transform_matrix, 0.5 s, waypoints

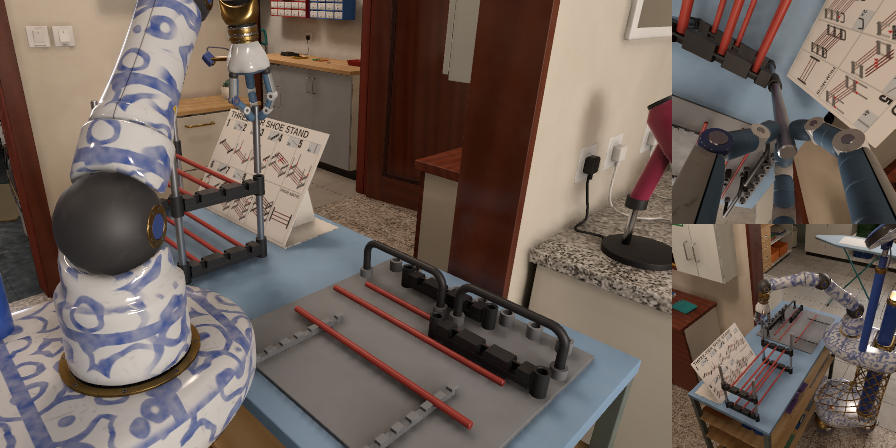R 509 395 1141, 14 1 -99, 99 1 14, 9, tips 0 -13 145, 12 7 145, -10 6 145. Base. Camera -104 -541 1366, 62 68 -40, 75 -67 2
matrix: -0.008 0.990 0.139 0.509 1.000 0.007 0.006 0.395 0.005 0.139 -0.990 1.141; gripper: 0.009; thumb: 0.000 -0.013 0.145; index: 0.012 0.007 0.145; middle: -0.010 0.006 0.145
base: 0.000 0.000 0.000

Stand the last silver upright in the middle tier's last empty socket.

matrix: -0.008 0.990 0.143 0.510 1.000 0.008 -0.001 0.395 -0.002 0.143 -0.990 1.128; thumb: 0.000 0.006 0.134; index: -0.012 -0.010 0.125; middle: 0.013 -0.006 0.128
